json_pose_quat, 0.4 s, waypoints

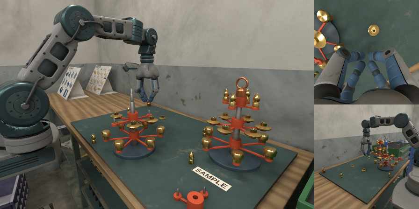R 535 -117 161, 0 2 -100, 100 3 0, 16, tips 0 -18 157, 17 0 157, 0 17 157, -17 0 157. Base. Camera 87 -739 339, 61 75 -26, 78 -63 -1
{"arm": {"position": [0.535, -0.117, 0.161], "rotation": [0.006, -0.697, -0.717, -0.005], "gripper": 0.016, "thumb": [0.000, -0.018, 0.157], "index": [0.017, 0.000, 0.157], "middle": [0.000, 0.017, 0.157], "ring": [-0.017, 0.000, 0.157]}, "base": [0.000, 0.000, 0.000]}

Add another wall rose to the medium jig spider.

{"arm": {"position": [0.659, -0.064, 0.072], "rotation": [0.001, -0.829, -0.559, -0.002], "gripper": 0.017, "thumb": [0.000, -0.017, 0.157], "index": [0.018, 0.000, 0.157], "middle": [0.000, 0.018, 0.157], "ring": [-0.018, 0.000, 0.157]}}
